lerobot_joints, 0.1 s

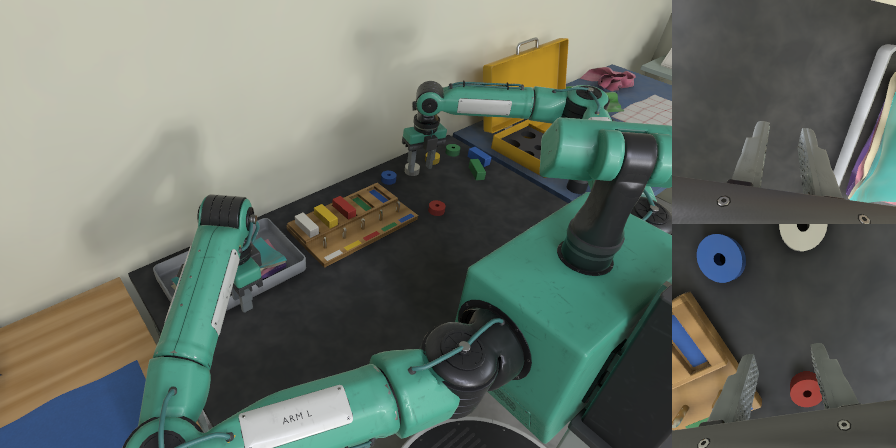R joints 100 44 -98 89 97 -88 61, 648 -269 948, 0 1 -100, -29 -96 -1, 47. L joints 97 76 -80 119 -80 103 -46, 459 399 1015, 1 0 -100, 100 0 1, 26. Torso joints 554. Base. Camera -149 629 1748, 60 -45 -65, -60 -80 0
{"right_j1.pos": 100.1, "right_j2.pos": 44.4, "right_j3.pos": -98.4, "right_j4.pos": 89.5, "right_j5.pos": 97.2, "right_j6.pos": -88.2, "right_j7.pos": 61.1, "right_grip.pos": 42, "left_j1.pos": 97.3, "left_j2.pos": 76.4, "left_j3.pos": -79.9, "left_j4.pos": 119.0, "left_j5.pos": -80.3, "left_j6.pos": 103.4, "left_j7.pos": -46.4, "left_grip.pos": 24, "t1.pos": 553.9, "forward.pos": 0.0, "left.pos": 0.0, "turn_left.pos": 0.0}

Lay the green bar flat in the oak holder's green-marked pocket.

{"right_j1.pos": 100.4, "right_j2.pos": 48.9, "right_j3.pos": -99.0, "right_j4.pos": 90.2, "right_j5.pos": 96.8, "right_j6.pos": -88.5, "right_j7.pos": 60.0, "right_grip.pos": 42, "left_j1.pos": 97.1, "left_j2.pos": 76.5, "left_j3.pos": -80.1, "left_j4.pos": 119.1, "left_j5.pos": -80.6, "left_j6.pos": 103.1, "left_j7.pos": -46.4, "left_grip.pos": 24, "t1.pos": 556.5, "forward.pos": 0.0, "left.pos": 0.0, "turn_left.pos": 0.0}
